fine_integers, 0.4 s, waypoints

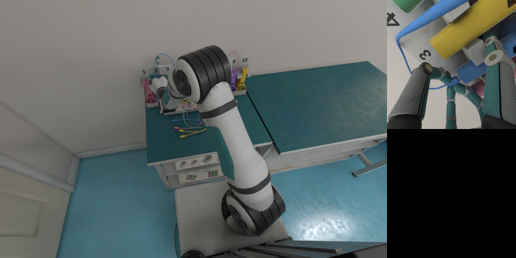R 773 250 194, 98 18 -8, -18 98 -2, 10, tips 0 -13 132, 92 -30 144, 4 12 131, -9 11 133, -89 -29 145. Base. Head -10 56. Camera 11 175 756, 55 -10 -83, -17 -99 0
77251,24958,19373,-1643,16430,1268,1034,0,-1308,13228,9237,-3004,14351,421,1201,13141,-880,1050,13263,-8884,-2900,14500,0,0,0,-1719,9731

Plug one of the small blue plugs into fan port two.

77174,25023,19758,-1643,16562,1280,0,-100,-105,12226,9011,-2922,14472,375,101,12494,136,158,12261,-8888,-2902,14496,8,10,5,-1724,9730
